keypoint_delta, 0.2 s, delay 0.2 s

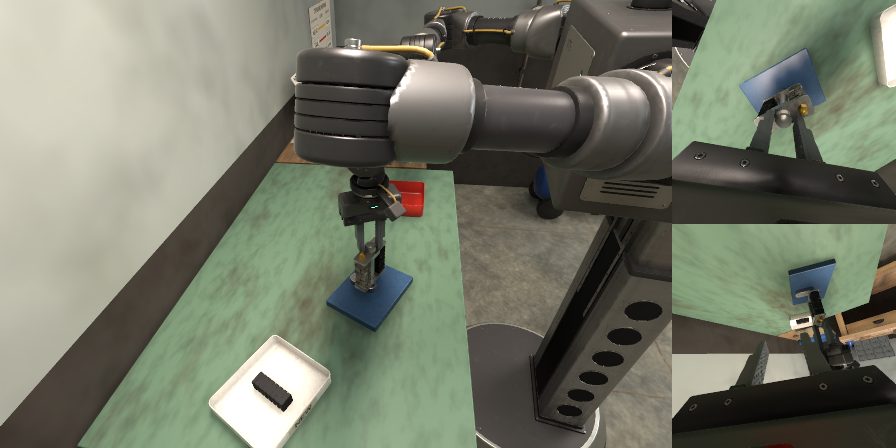R 80 404 769, -46 64 -62, 80 0 -60, 45. L 37 481 544, 0 100 0, -97 0 -23, 28. Camera 640, -4 62 79, 100 7 0

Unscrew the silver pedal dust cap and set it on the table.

R500500500 L500489500499501519501501482
